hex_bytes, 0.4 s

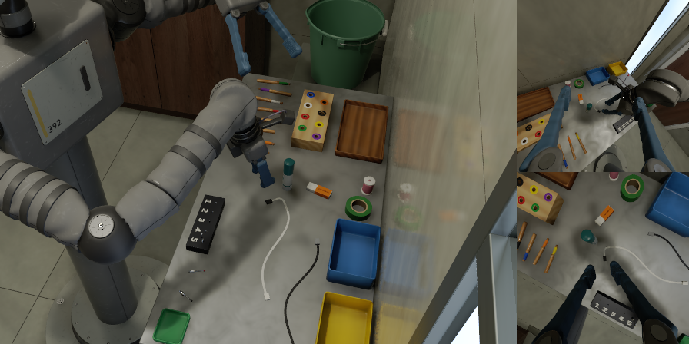R 30 924 799, 25 96 12, 41 1 -91, 30. L 40 689 908, 44 59 -67, -78 -13 -62, 124. Camera 1916, 2 75 66, 100 -2 0

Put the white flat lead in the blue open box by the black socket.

8097FF9A57F07D380AC16800800800800800800000
